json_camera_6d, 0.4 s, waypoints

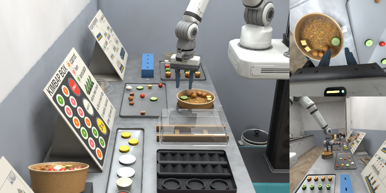R 159 -45 1541, 0 92 40, -96 -11 25, 40. Base. Camera 664, 0 -92 -40
{"arm": {"position": [0.159, -0.045, 1.541], "rotation": [-0.272, 0.383, -0.883, -0.962, -0.112, 0.248], "gripper": 0.040}, "base": [0.000, 0.000, 0.000]}

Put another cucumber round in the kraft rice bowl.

{"arm": {"position": [0.069, -0.047, 1.583], "rotation": [-0.838, 0.212, -0.503, -0.546, -0.335, 0.768], "gripper": 0.041}, "base": [0.000, 0.000, 0.000]}
